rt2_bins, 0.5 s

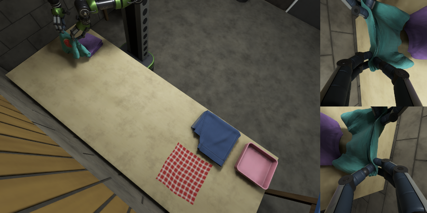R 525 -98 217, 58 48 -66, 59 31 74, 0, tips 0 -5 145, 12 7 148, -12 10 145. L 507 19 216, 69 -30 -66, -66 12 -75, 0, tips 0 6 145, 12 -11 148, -12 -12 146. Base. Camera 835 937 1113, -32 -15 -93, -62 78 8

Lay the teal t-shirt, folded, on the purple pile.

0 109 126 113 131 129 124 255 128 128 128 128 128 128 128 128 128 110 125 113 127 129 133 255 128 128 128 128 128 128 128 128 128 128 128 128
